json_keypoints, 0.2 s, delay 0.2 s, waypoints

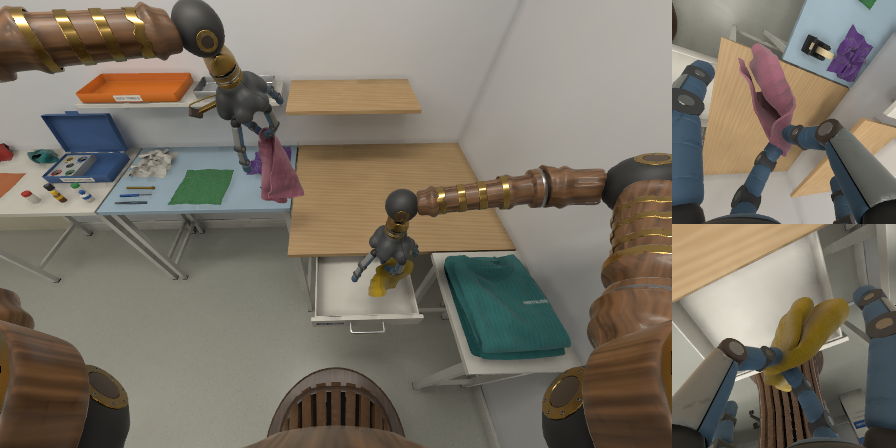R 508 -168 921, -5 -2 -100, -92 -40 5, 5, tips 0 -16 175, 115 0 177, -1 10 172, -116 0 177. L 744 203 1263, 36 -12 -93, 35 94 1, 0, tips 0 11 176, 116 0 177, 1 -9 175, -115 0 177. Base. Head 0 52. Camera 113 0 1659, 61 0 -79, 0 -100 0
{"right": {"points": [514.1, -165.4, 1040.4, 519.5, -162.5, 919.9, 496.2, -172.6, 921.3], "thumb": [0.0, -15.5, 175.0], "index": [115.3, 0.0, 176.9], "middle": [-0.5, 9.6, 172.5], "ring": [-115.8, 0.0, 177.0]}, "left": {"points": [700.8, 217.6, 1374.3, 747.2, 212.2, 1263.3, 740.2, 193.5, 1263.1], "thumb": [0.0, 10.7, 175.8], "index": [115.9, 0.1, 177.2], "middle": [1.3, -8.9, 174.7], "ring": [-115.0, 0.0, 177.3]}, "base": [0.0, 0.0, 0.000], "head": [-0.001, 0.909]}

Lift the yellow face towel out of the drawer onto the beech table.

{"right": {"points": [514.3, -164.8, 1040.8, 517.2, -162.9, 920.4, 498.9, -170.9, 921.5], "thumb": [0.0, 3.7, 161.9], "index": [115.4, 0.0, 176.9], "middle": [-0.5, -14.8, 154.3], "ring": [-116.0, 0.0, 176.3]}, "left": {"points": [700.3, 217.5, 1374.5, 746.7, 212.4, 1263.5, 739.6, 193.1, 1263.3], "thumb": [0.0, -9.8, 160.7], "index": [115.8, 0.1, 177.3], "middle": [-0.2, 20.6, 151.7], "ring": [-115.0, 0.0, 177.2]}, "base": [-0.3, 0.0, 0.000], "head": [0.000, 0.909]}
